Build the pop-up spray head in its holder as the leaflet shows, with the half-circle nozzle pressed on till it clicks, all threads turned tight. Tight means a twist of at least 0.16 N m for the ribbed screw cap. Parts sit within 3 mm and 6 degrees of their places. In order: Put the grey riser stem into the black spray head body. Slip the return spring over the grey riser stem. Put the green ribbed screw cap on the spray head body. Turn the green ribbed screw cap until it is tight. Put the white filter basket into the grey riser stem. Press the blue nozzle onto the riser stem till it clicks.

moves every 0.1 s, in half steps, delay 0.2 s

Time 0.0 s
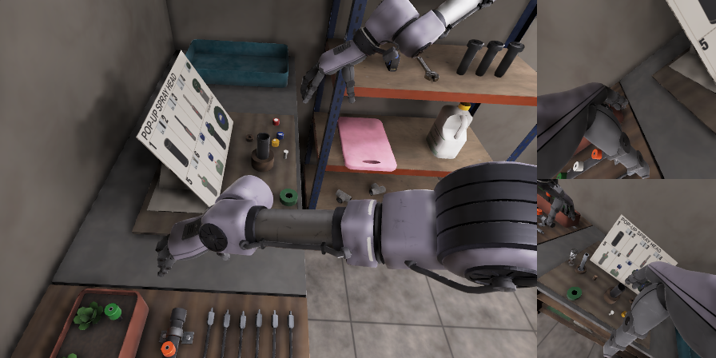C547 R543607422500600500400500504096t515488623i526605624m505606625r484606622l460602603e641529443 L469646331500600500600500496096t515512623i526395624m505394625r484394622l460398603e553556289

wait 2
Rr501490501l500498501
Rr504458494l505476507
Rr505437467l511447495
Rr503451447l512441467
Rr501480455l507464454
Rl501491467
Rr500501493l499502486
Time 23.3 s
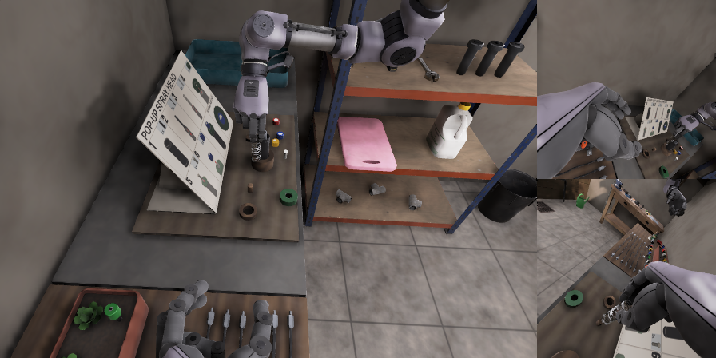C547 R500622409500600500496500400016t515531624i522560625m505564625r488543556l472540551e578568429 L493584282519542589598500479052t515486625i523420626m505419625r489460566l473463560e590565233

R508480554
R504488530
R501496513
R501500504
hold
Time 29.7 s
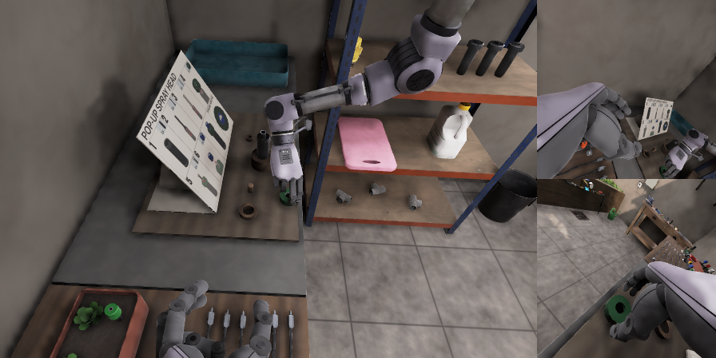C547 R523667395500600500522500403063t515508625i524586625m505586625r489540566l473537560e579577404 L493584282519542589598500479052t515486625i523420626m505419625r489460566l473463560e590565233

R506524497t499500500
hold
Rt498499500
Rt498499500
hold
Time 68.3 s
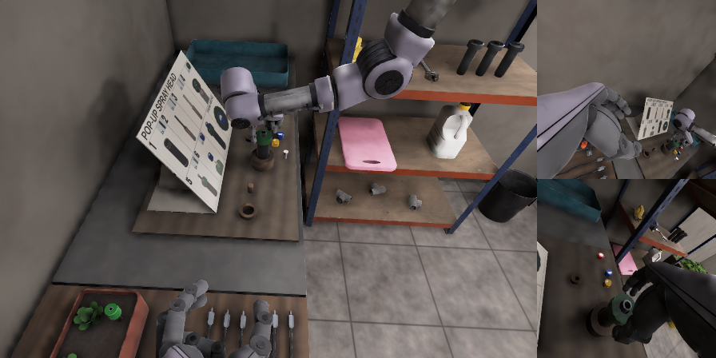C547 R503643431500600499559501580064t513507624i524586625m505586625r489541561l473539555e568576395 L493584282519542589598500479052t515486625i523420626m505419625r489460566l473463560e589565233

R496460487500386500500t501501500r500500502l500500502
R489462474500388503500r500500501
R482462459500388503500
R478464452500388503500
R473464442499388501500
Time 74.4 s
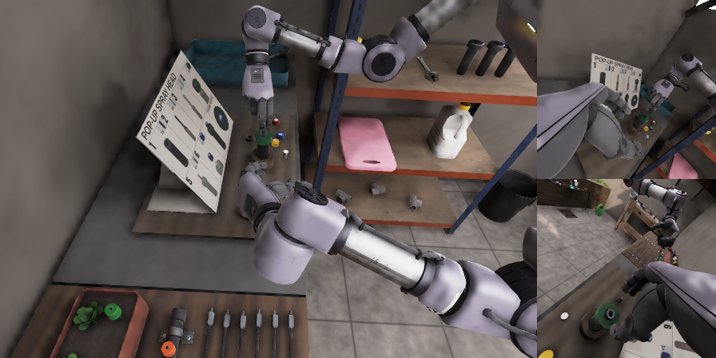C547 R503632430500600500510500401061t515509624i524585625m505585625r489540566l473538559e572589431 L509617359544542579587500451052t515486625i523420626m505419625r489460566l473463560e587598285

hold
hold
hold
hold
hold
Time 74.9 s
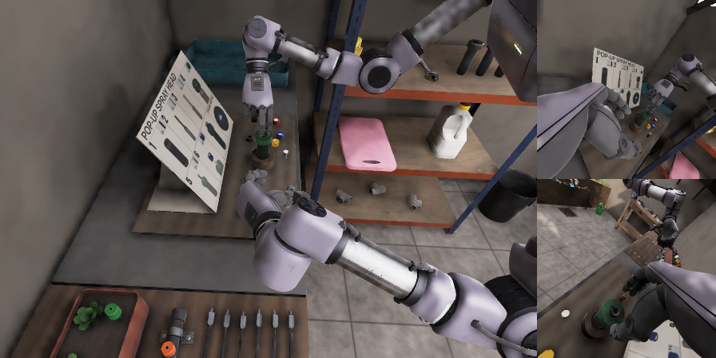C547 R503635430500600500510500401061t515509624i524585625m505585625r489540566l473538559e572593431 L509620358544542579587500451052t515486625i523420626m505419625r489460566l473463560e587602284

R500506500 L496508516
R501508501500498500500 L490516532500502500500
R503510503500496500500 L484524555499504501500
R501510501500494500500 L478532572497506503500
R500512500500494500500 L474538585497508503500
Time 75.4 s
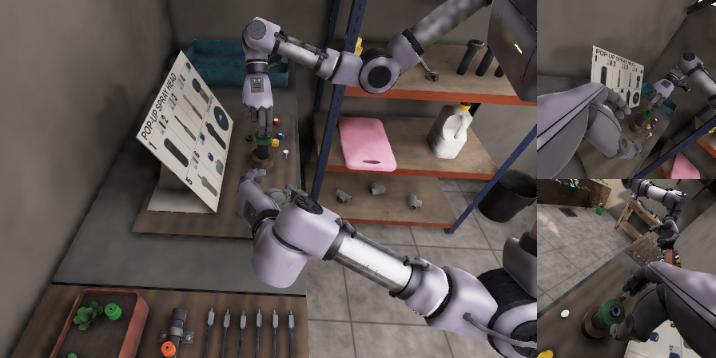C547 R503637430500600500511500401061t515509624i524585625m505585625r489540566l473538559e572593431 L508623363545542579587500450052t515486625i523420626m505419625r489460566l473463560e586606294

R500512500500494500500 L473540589496508501500
R500512500500494500500 L471542593496510501500
R501510501500494500500 L473542592494510503500
R501510501500494500500 L473542592496510504500
R500512500500494500500 L474542593496510504500
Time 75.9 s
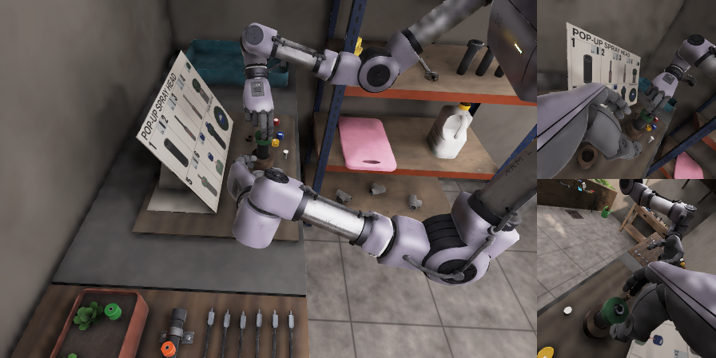C547 R503640430500600500517500401061t515509624i524585625m505585625r489540566l473538559e571592432 L502633386551545574583500444052t515486625i523420626m505419625r489460566l473463560e576611324

R500512500500494500500 L476542592494508503500
R500512500500494500500 L478542592494508503500
R501512499500494500500 L485546590496508504500
R500512500500494500500 L493546589497506503500
R500510500500494500500 L512544575
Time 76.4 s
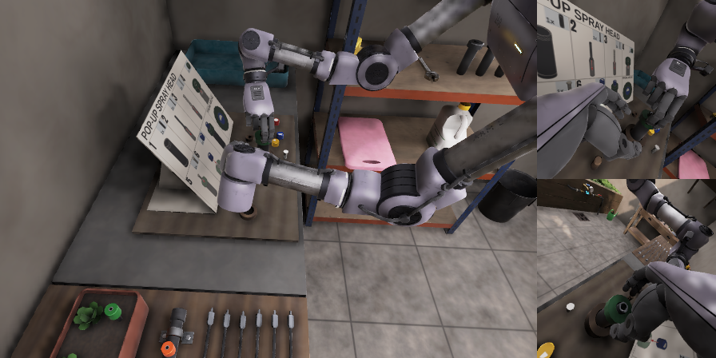C547 R503643430500600500522500403061t515509624i524585625m505585625r489540566l473538559e570591432 L496645411556548567577500436052t515486625i523420626m505419625r489460566l473463560e562603346

R500510500500494500500 L527542561497502503500
R503510500 L530534538
R501508499500498500500 L523522526
R500504500 L515516518499498499500
L513512516
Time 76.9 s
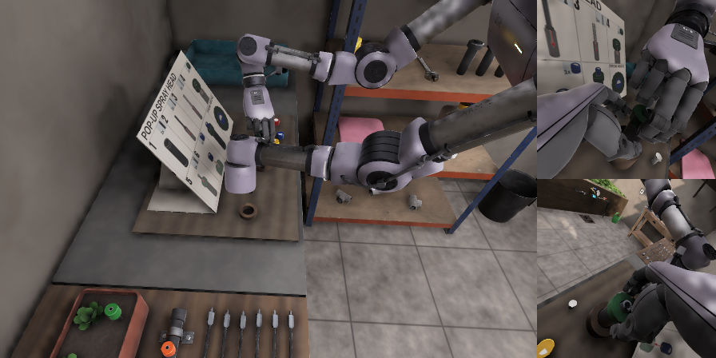C547 R504645430500600500527500404061t515509624i524585625m505585625r489540566l473538559e569590432 L500655427557550565575500434052t515486625i523420626m505419625r489460566l473463560e560598355

L507506507500500500500
hold
hold
hold
hold
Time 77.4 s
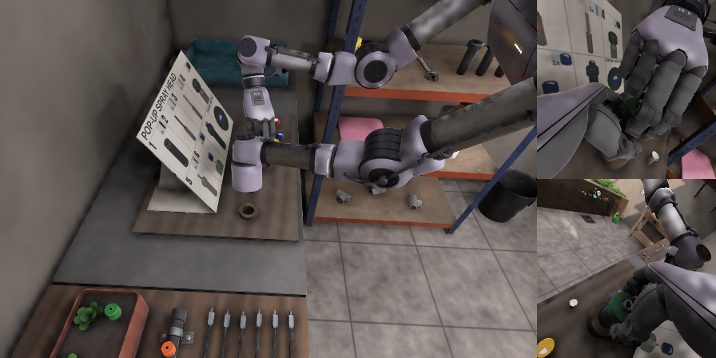C547 R504646430500600500527500404061t515509624i524585625m505585625r489540566l473538559e569590432 L503657429557550565575500434052t515486625i523420626m505419625r489460566l473463560e561598356

hold
R499500499 L499500499
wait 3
Rt500502500i500498500m500498500 Lt500497500i500502500m500502500
Rt500505500i499495500m500495500 Lt500494500i500505500m500505500
Rt500505500 Lt500494500i500505500
Rt500505500i500495500m500495500 Lt500495500i499506500m500505500
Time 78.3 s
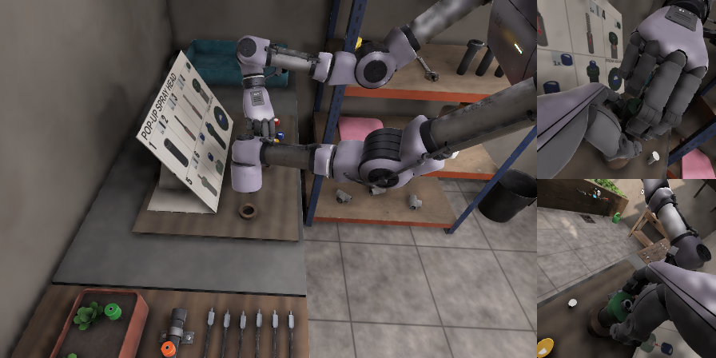C547 R503646430500600500527500404057t515511624i524582625m505583625r489540566l473538559e569590432 L502657429557550565575500434047t515484625i523422626m505422625r489460566l473463560e560598356

Rt500504500i500495500m500495500 Lt500496500i499506500m500505500
Rt500504500i500495500m500495500 Lt500496500i499506500m500505500
Rt500499500i500500501m500495500 Lt500495500i499506500m500505500
Rt500508499i500496499m500497499 Lt500500499i500501499m500502500
Rt502528494i499486498m500489497r500501498l500500498 Lt501482495i499510497m500508497r500500499l500499499
Rt504545484i498477494m500480493r500500497 Lt503463486i498519494m500516493r500500497l500500497
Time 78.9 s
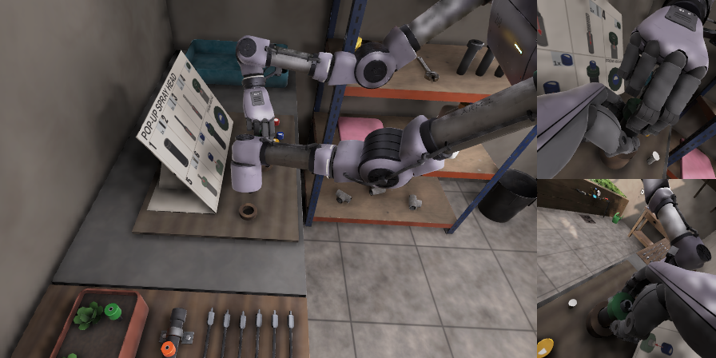C547 R503646430500600500527500404047t515514624i523577626m505576625r489540566l473538559e569590432 L502657429557550565575500434035t515479625i523429626m505429626r489460566l473463560e560598356

R500500500500502500500t505548481i498475493m500477491r500500497l500500497 Lt506452477i498526491m500522490
R500500500500512500500t506548480i498473492m500474491r500500497 Lr500500497l500500498
R500500500500524500500r500500497l500500498 Li498526491m500522491r500500497l500500498
R501500499500530500500t508548480i498473492r500500497l500500498 Ll500500498
R500500500499530501500m500474490r500501497l500500498 Li498527490m500523490r500500497l500500498
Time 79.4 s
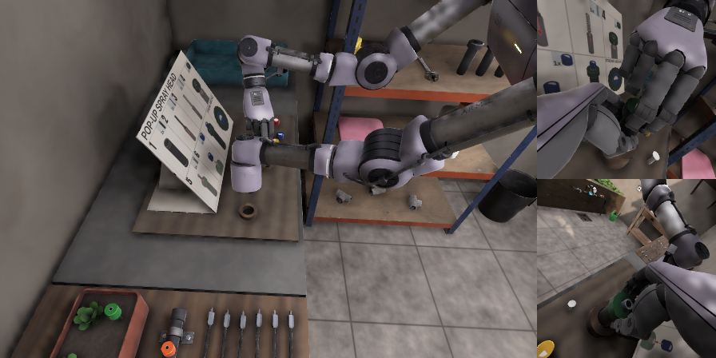C547 R503646430500600500519500402043t512518624i523576625m505576625r489540561l473538556e571592432 L502657429557550565575500434030t514475624i523430625m505430625r489460562l473462556e560598356

R500500500500532500500
R500500500500530500500t510548479r500501497l500501498 Lr500499497l500499498
R499500499500522500500
R500500500500516500500
R500500500500512500500t511548479r500501499l500501498 Lt508455478r500499499l500499498
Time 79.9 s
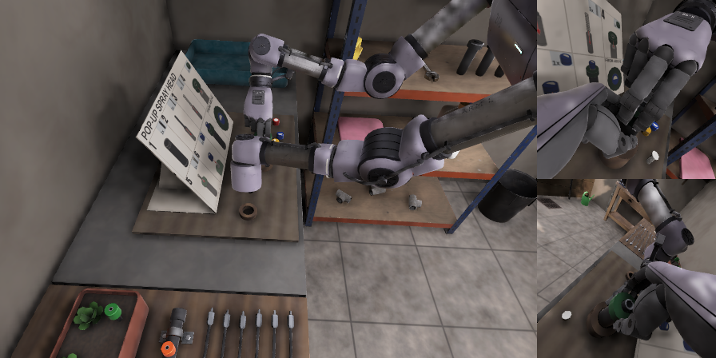C547 R504646430500600500493500400043t511518624i523576625m505576625r488542557l473539553e577597431 L503657429557550565575500434030t513475624i523430625m505429625r488459557l473462553e560598356

R500500500500498500500 L500500500500500500500
hold
R497500500500498500500 Lt509455478r500499499l500499499
hold
Rt510548479l500501500
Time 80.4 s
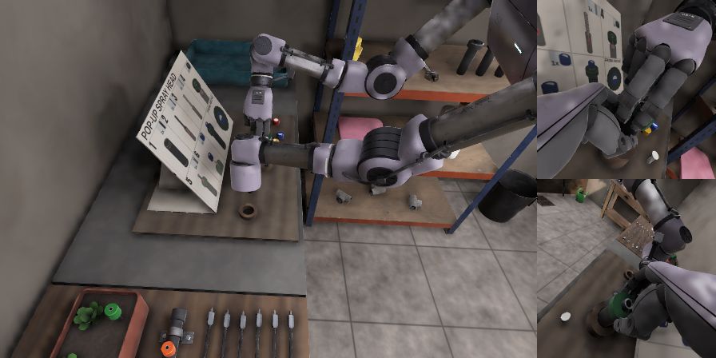C547 R503646430500600500492500400043t513518624i523576625m505576625r488543556l472540551e577597431 L503657429558550564574500433030t513475624i522431625m505429625r488458556l472461551e560598356

Rt509542485i498477494m500478492 Lt508460482i498523492m500521491
Rt504519497i499490499m500490498 Lt503482495i499510497m500509497
Rt499500500i500501500m500500501l500499500 L500500500t499500500i500499500m500500501
Rt499500500m500501500 Lt500501500m500499500
Rt500500499 L499500499
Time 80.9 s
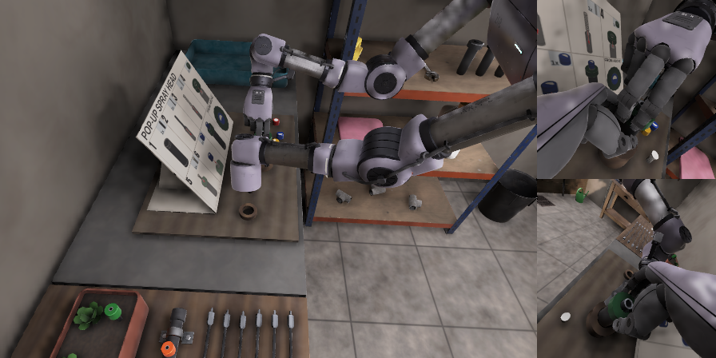C547 R503646430500600500492500400046t514516624i523577626m505577626r488543556l472540551e577597431 L503657429558550564574500433032t514476624i523429625m505428625r488457556l472460550e560598356

R501500501i500501500m500501500 Lt500500499i500499500m500500499
R500498500t500499500i500502500m500502500 L499498499t500501500i500498500m500498500
R500496500t501495500i501506500m500506500r500499502l500499502 L499498499t501506500i501495500m500494500r500501502l500501502
Rt502491500i501509500m500509499r500499505l500499504 L497498497t501510500i501492500m500491500r500501505l500501504
R500494500t501494500i501507500m500507500r500497506l500499506 L493494490i501492500m500492500r500501505l500501504
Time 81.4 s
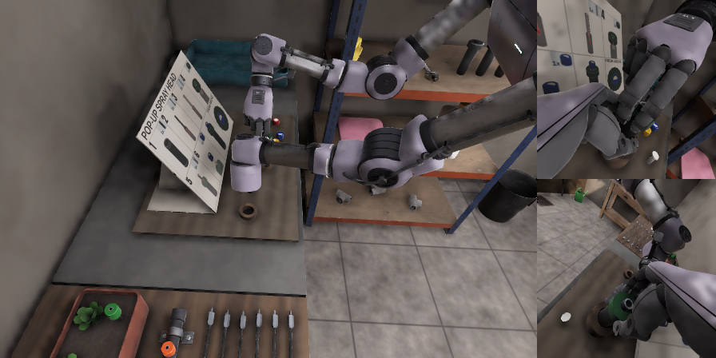C547 R503645430500600500492500400052t513513624i524581625m505581626r488542556l472539551e577597431 L502657429558550565575500434039t514480624i523426626m505425625r488458556l472460551e560598356

R500492500t501498500i500502500m500502500r500498506l500499505 L485486482t501504501i500496500m500496500r500501506l500501505
R499488499i500499500m500499500r500499505l500499504 L477470474m500499500r500501505l500501504
R499486499t500501501i500497500m500497500 L475452472i500501500m500502500r500501504l500501504
R500482500 L475436472
R501480501t500501500r500500501l500500501 L475424472
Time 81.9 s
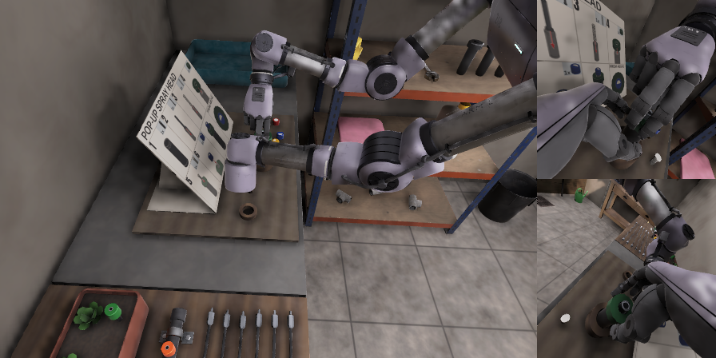C547 R503643430500600500492500400063t515508624i524585625m505586625r489540565l473537559e577597431 L498651424557550565575500434054t515487625i524419626m505418625r489460565l473462558e560599353

R500480500 L473418470
R500480500 L475420469
R500480500 L476430473
R500482500 L482444479
R500486500 L489466489
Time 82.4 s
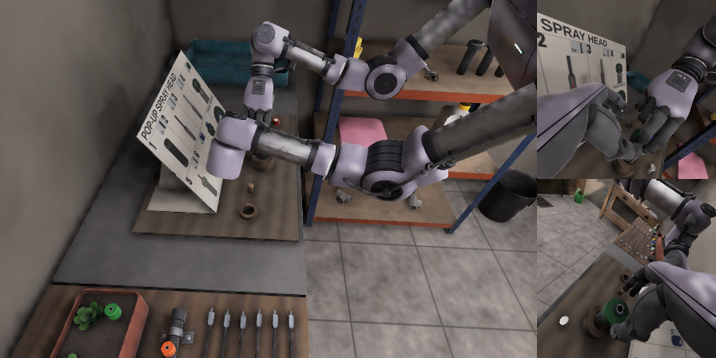C547 R503637430500600500492500400060t515509624i524584625m505584625r489540566l473537559e577597430 L491630416557551565575500434053t515487625i524420626m505419625r489460566l473462559e560600349

R500490500 L496486496
hold
R500498500
hold
hold
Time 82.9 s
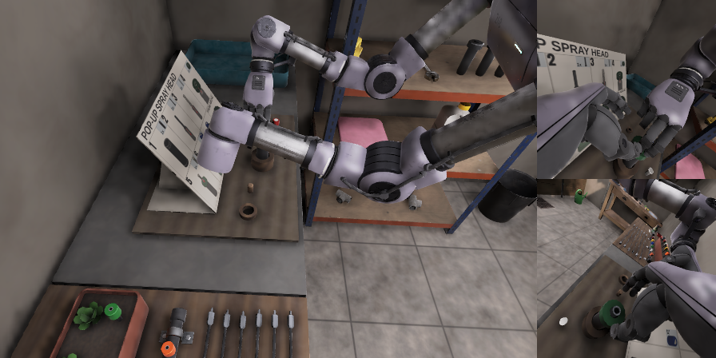C547 R503635430500600500492500400060t515509624i524584625m505584625r489540566l473537559e576597430 L490626415558550565575500434053t515487625i524420626m505419625r489460566l473462559e559600348

hold
hold
hold
L501500501
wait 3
B500503500
B501513502
B502528504
B502543506
B503552508
B503555508
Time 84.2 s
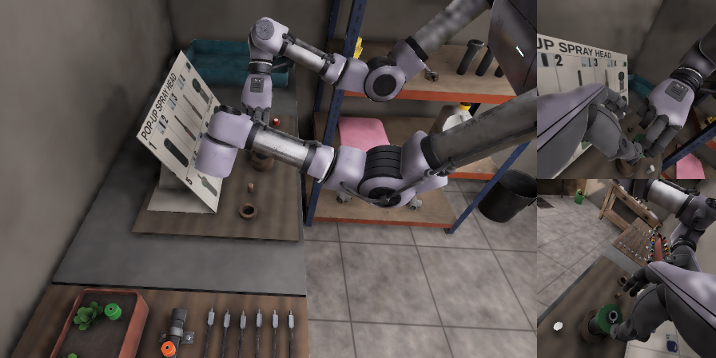C547 R501635422500600500492500400060t515509624i524584625m505584625r489540566l473537559e573597420 L487626407557550565575500434053t515487625i524420626m505419625r489460566l473462559e556600338

B503549507
B502537505
B501521503
hold
hold
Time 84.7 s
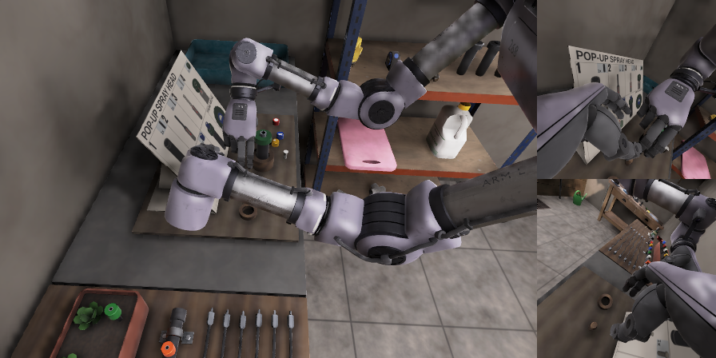C547 R492635394500600500495500400060t515509624i524584625m505584625r489540566l473537559e565597397 L479626379555550566577500436053t515487625i524420626m505419625r489460566l473462559e550600315

hold
hold
hold
hold
hold
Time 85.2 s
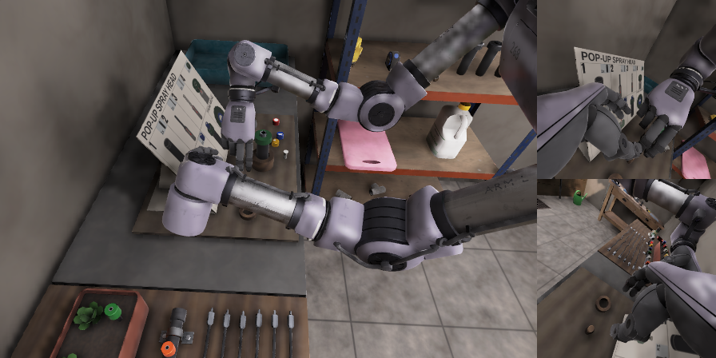C547 R492635395500600500495500400060t515509624i524584625m505584625r489540566l473537559e565597397 L479626379555550567577500436053t515487625i524420626m505419625r489460566l473462559e550600315

R510504513t500503500i500497500m500497500 L507498482500498500500
R524506527t500507500i499494500m500493500 L516496459501496499500
R541512544t500510500i499491500m500490500 L529496435503494497500
R552516558t500511500i499490500m500489500 L536494414503492497500
R559518568t500503500i500498500m500498500 L539494403504490499500
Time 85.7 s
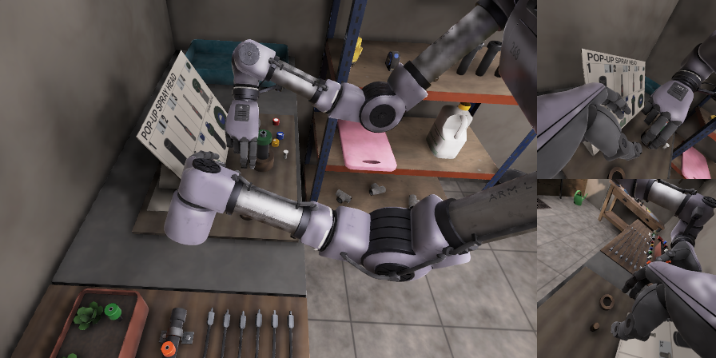C547 R497636400500600500495500400047t515515624i523578625m505577625r489540566l473537559e569600400 L482625371554549568579500438053t515487625i524420626m505419625r489460566l473462559e555604309

R562520574500504500500t502518496i499491498m500491497r500501498l500500498 L541492397506488497500
R562520574500526500500t500499500i500497500m500497500r500501500l500501500 L544492394507486496500
R559520571500550500500t500500501i500497501r500500501l500500501 L543492393507486496500
R553518560499572499500t500505500i500497500m500498500r500500501l500500501 L543492396506488497500
R544514550499586499500t502526492i499487496m500488495r500500498l500500498 L540492398504490496500
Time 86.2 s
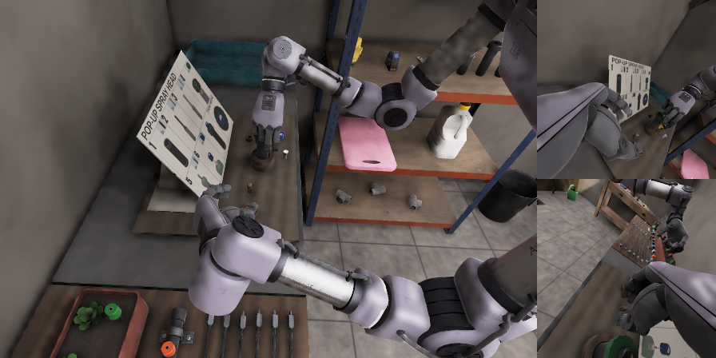C547 R513641419500600500476500403031t515524624i523570625m505569625r489540566l473538559e589609417 L493623344546545576585500448053t515487625i524420626m505419625r489460566l473462559e571610280

R539512545500594500500t500499500i500500499m500501500r500500501l500499500 L537492407504492496500
R538512544500596500500i500505501m500505502r500500501l500500501 L531494424503492497500
R535512541501592501500l500500501 L516496459
R532514544501594501500
R525524540503594500500
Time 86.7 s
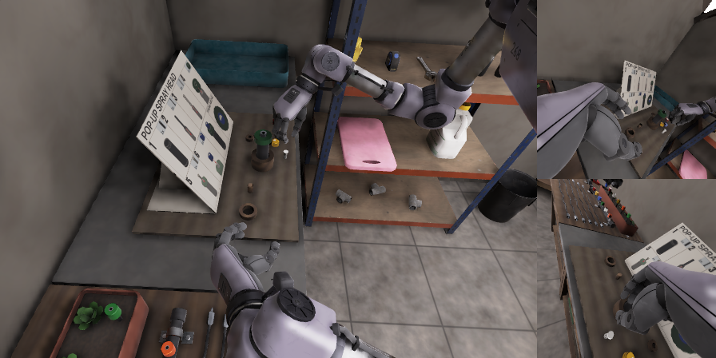C547 R524645431500600499412500452027t515526624i522568625m505569625r489540566l473537560e619613422 L501621323541543580589500455053t515487625i524420626m505419625r489460566l473462559e581602251

R517536534501594499500
R499548518501590499500
R482552504503582500500
R473546493503566500500
R476538490503548500500
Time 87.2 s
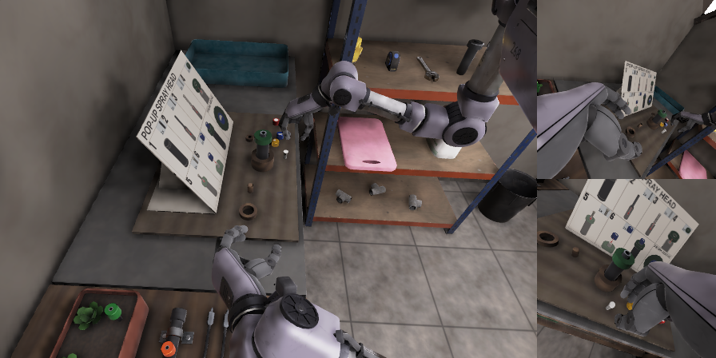C547 R527653438500600499403500526029t515525624i522569625m505569625r489540566l473537559e627614407 L501621323541542581589500455053t515487625i524420626m505419625r489460566l473462559e581602251

R484524493503528500500
R493508496501510499500
R499502499
L500500500
hold
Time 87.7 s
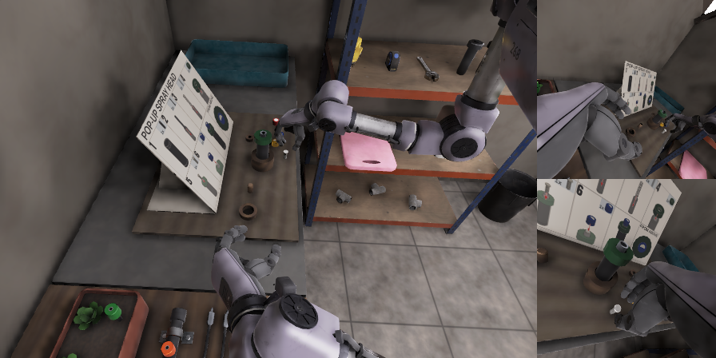C547 R523659437500600500415500553030t515525624i522569625m505569625r489540566l473537559e619614394 L500621323541543581589500455053t515487625i524420626m505419625r489460566l473462559e581602251

hold
hold
hold
R500500503
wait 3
R499512504
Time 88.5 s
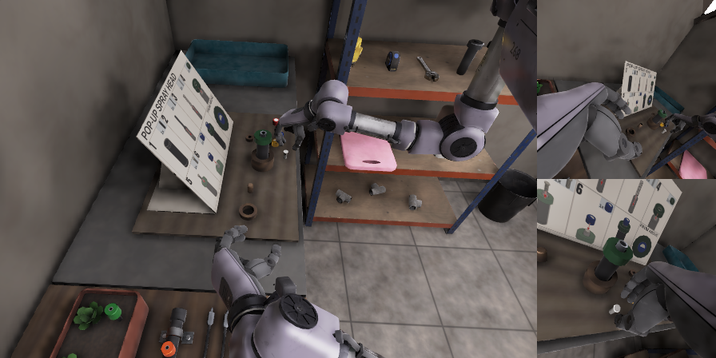C547 R523659437500600500415500553030t515525624i522569625m505569625r489540566l473537559e619614394 L500621323541543581589500455053t515487625i524420626m505419625r489460566l473462559e581602251

R496524507
R494530508
R496532507
R499530504
R500526503
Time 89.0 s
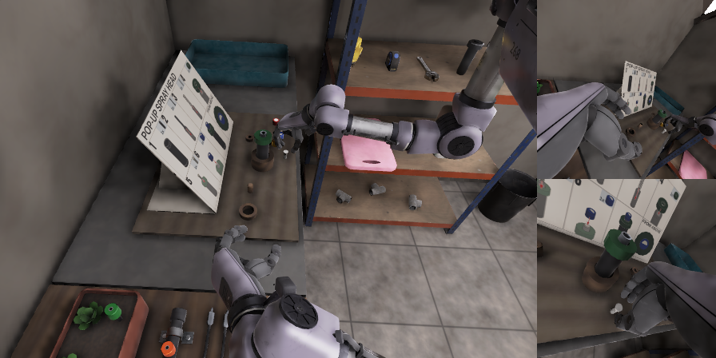C547 R522665439500600500415500553030t515525624i522569625m505569625r489540566l473537559e619614397 L500621323541543581589500455053t515487625i524420626m505419625r489460566l473462559e581602251

R499516501
hold
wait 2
Rt500503500i500498500m500497500
Rt500504500i500496500m500495500
Rt500504500m500495500
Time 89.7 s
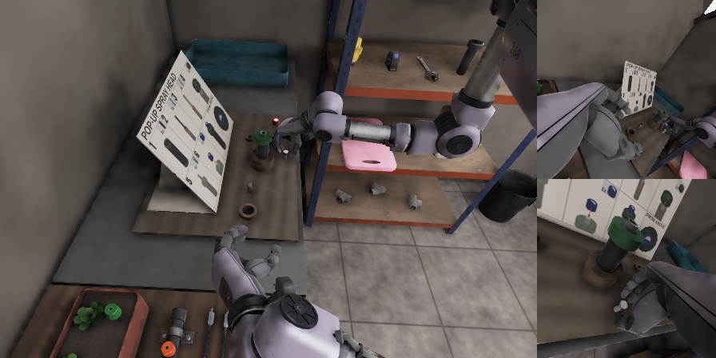C547 R522669439500600500415500553028t515525624i522569625m505569625r489540566l473537559e618615397 L500621323541543581589500455053t515487625i524420626m505419625r489460566l473462559e581602251

Rt500503500i500496500m500495500
Rt500503500i500496500m500495500
Rt500503500i500496500m500495500
Rt500503500i500496500m500495500
Rt500503500i500496500m500495500
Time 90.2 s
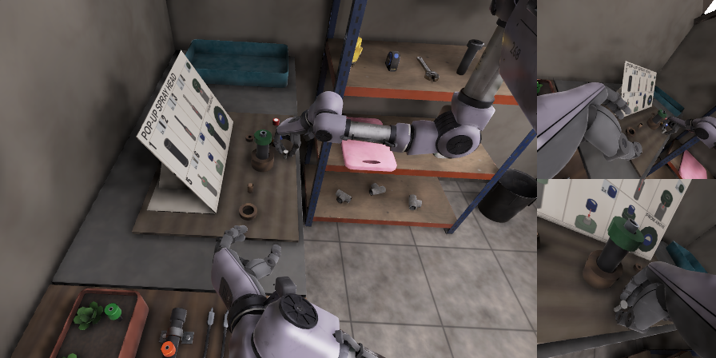C547 R522669439500600500415500553015t515531624i522562625m505560625r489540566l473537559e618614397 L500621323541543581589500455053t515487625i524420626m505419625r489460566l473462559e581602251

Rt500503500i500496500m500495500
Rt500504500i500496500m500495500
Ri500495500m500495500
Rt499500500i500499500m500499500
Rt500503499i500498499m500499499r500500498l500500499
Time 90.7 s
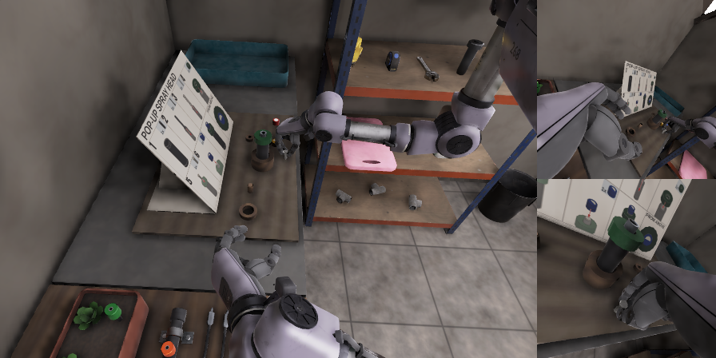C547 R522669439500600500415500553005t515535624i521557626m505552626r489540566l473537559e618614397 L500621323541543581589500455053t515487625i524420626m505419625r489460566l473462559e581602251

Rt501504499r500500497l500500498
R500492500t501505499i500497499m500498499r500500497l500500497
R500476500r500500497
R499452499i500496499l500501498
R497430500r500501498
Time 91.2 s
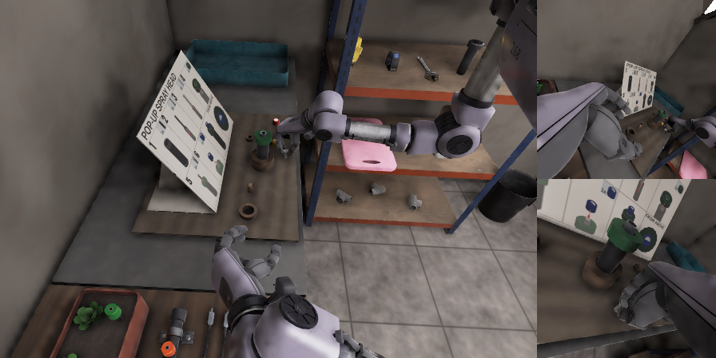C547 R522667439500600500415500553003t515536624i521557626m505550624r489540563l473538557e619614397 L500621323541543581589500455053t515487625i524420626m505419625r489460566l473462559e581602251

R493414499l500501499
R486406497500498500500
R479412496500478500500
R476432496501446499500
R475450497501426499500
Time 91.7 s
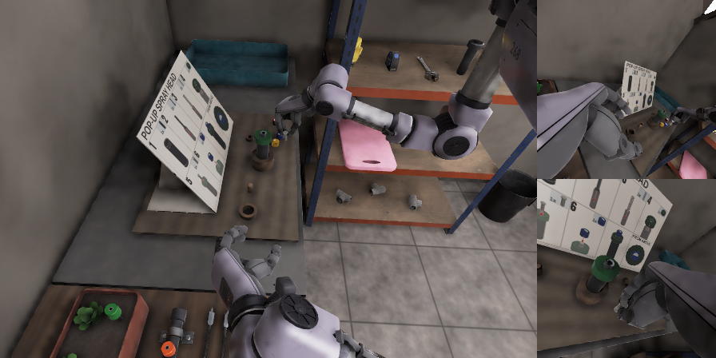C547 R520645438500600500412500548003t515536624i521557626m505550624r488541561l473539555e614614396 L500621323541543581589500455053t515487625i524420626m505419625r489460566l473462559e581602251

R472460494500416500500
R470470493497416500500
R468476493497414500500
R463482494497414500500
R462488493497416500500
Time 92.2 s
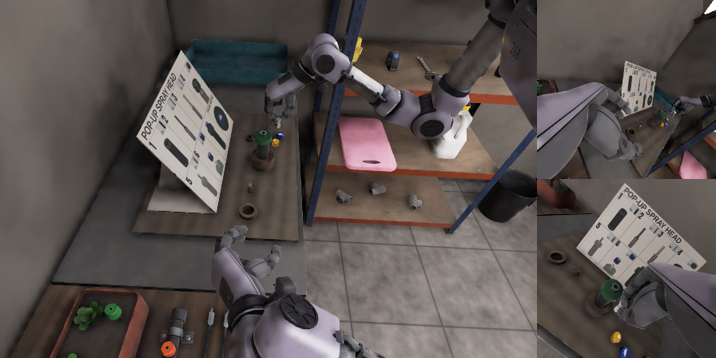C547 R512635436500600501403500476003t515536624i521557626m505550624r488541561l473539555e606613419 L501621323541543581589500455053t515487625i524420626m505419625r489460566l473462559e581602251

R462492493500418500500
R458492491500418500500
R460498491497428500500
R463504491497440500500
R477508494500460500500
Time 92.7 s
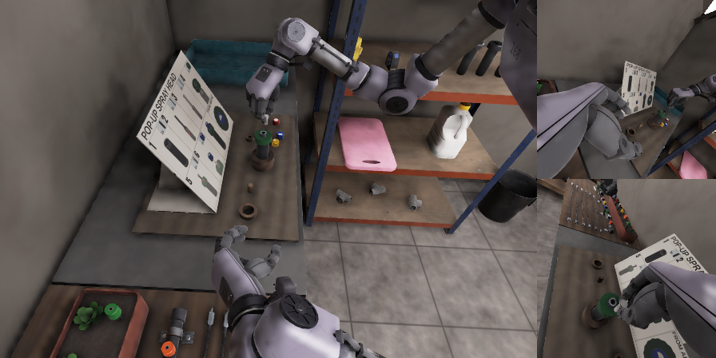C547 R501632434500600500445500417003t515536624i521557626m505550624r488541561l473539555e585604429 L500621323541543581589500455053t515487625i524420626m505419625r489460566l473462559e581602251

R489508497500480500500
R497506500500494500500
R501502501500498500500
R500500500
hold
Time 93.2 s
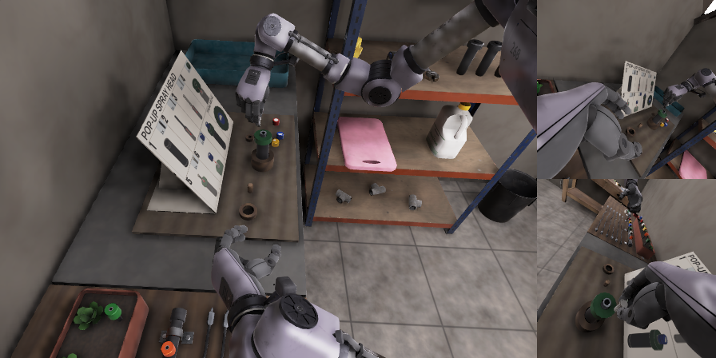C547 R498634434500600500462500407003t515536624i521557626m505550624r488541561l473539555e577601429 L501621323541543581589500455053t515487625i524420626m505419625r489460566l473462559e581602251

hold
hold
R510502490
R518502482
R518506482
R513510487
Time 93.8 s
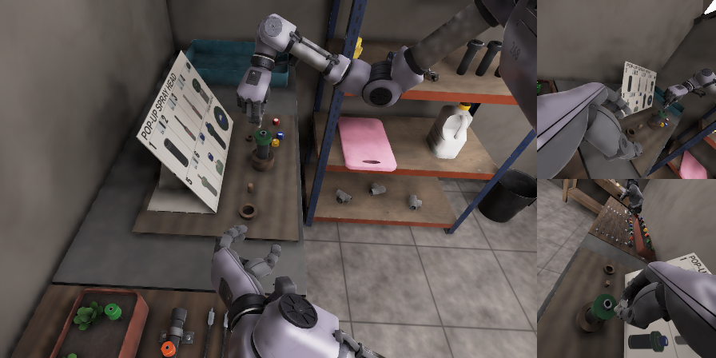C547 R500634432500600500462500407003t515536624i521557626m505550624r488541561l473539555e579602427 L500621323541543581589500454053t515487625i524420626m505419625r489460566l473462559e581602251

R506512494
R503514497
R500514500
R500512500
R500508500
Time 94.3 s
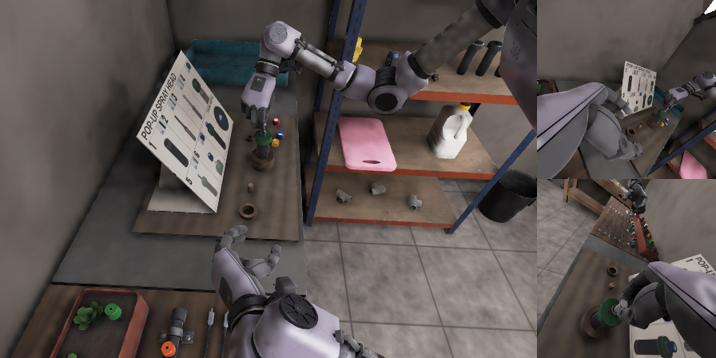C547 R502637430500600500462500407003t515536624i521557626m505550624r488541561l473539555e581603426 L500621323541543581589500455053t515487625i524420626m505419625r489460566l473462559e581602251

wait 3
R500502500t501502500i500498500
Rt500499500i500499500
Ri500501500m500501500
R500500500t500499500
R500498500t500499500i500502500m500502500
R500496500m500502500
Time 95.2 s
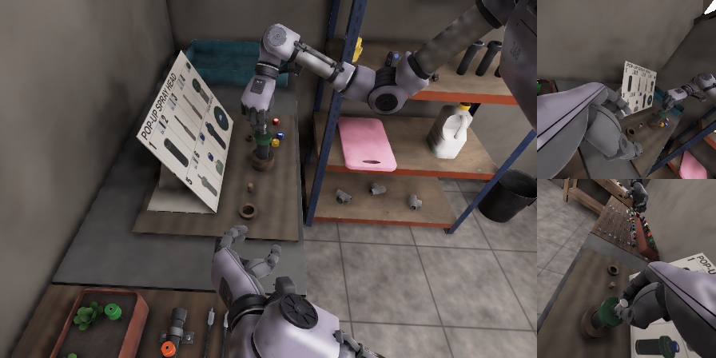C547 R502638430500600500462500407004t515535624i521558626m505550624r488541561l473539555e581604426 L500621323541543581589500455053t515487625i524420626m505419625r489460566l473462559e581602251

R500486500t500495500i500505500m500506500
R503478500t500493500i501507500m500512501r500499503l500499502
R506474500m500511501r500499504l500499503
R510480499t500498500m500507501r500499504l500499503
R507488499m500503500l500500502
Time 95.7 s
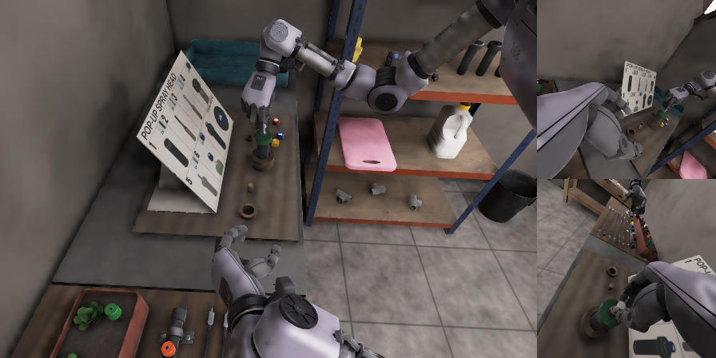C547 R502634430500600500462500407020t515528624i522565626m505562625r489540563l473538557e582603426 L500621323541543581589500455053t515487625i524420626m505419625r489460566l473462559e581602251

hold
R500498500m500501500r500500501l500500501
hold
R500500500t500502500i500497499m500499500
R500502500t500505500i499493499m500496500
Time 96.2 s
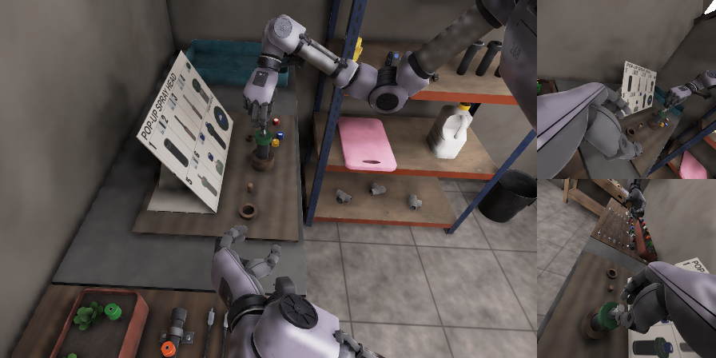C547 R503633430500600500462500407022t515528624i522566626m505565625r489540566l473538559e582604427 L500621323541543581589500455053t515487625i524420626m505419625r489460566l473462559e581602251

Ri499494500m500495500
R500504500t500504500m500495500
Rt500504500i500496500m500495500
R500504500t500504500i499495500m500495500
R500504500t500504500i499495500m500495500
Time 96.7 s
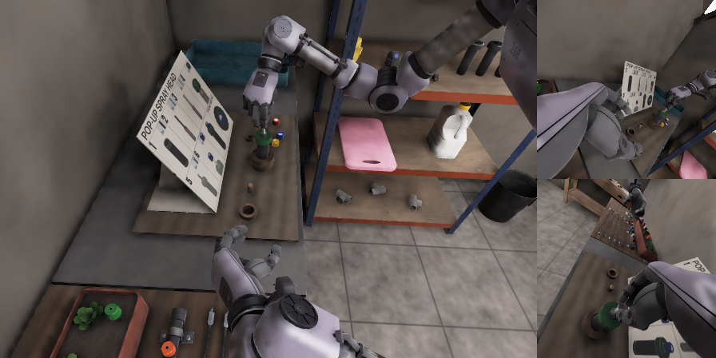C547 R503633430500600500462500407011t515534624i521559626m505559625r489540566l473538559e582604427 L500621323541543581589500455053t515487625i524420626m505419625r489460566l473462559e581602251

R500510500t500504500i499494500m500495500
R500516500t500501500i500497500m500499500
R501520501t501509497i500495498m500496498r500500499l500500499
R501522501t501511497i500494498m500495498r500500497l500500498
R501520501t501510497m500495498l500500497
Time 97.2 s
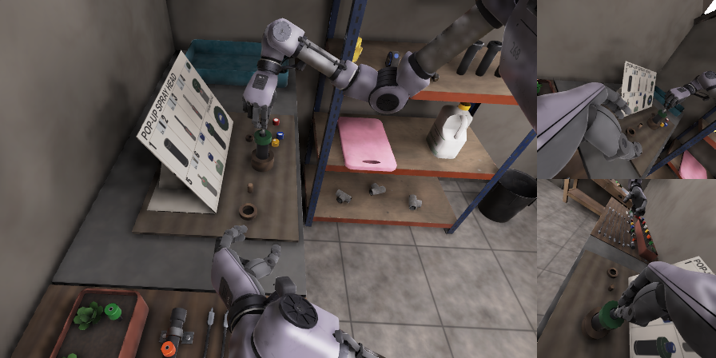C547 R503635430500600500462500407001t515537625i521552626m505554625r489540566l473538559e582604426 L500621323541543581589500455053t515487625i524420626m505419625r489460566l473462559e581602251

R503522500t501509497i500494498r500500497
R504522499t501509496i499493497m500497498r500500497l500500498
R507524499t502511496l500501498
Rt502512496i499492497m500496499r500501498
hold
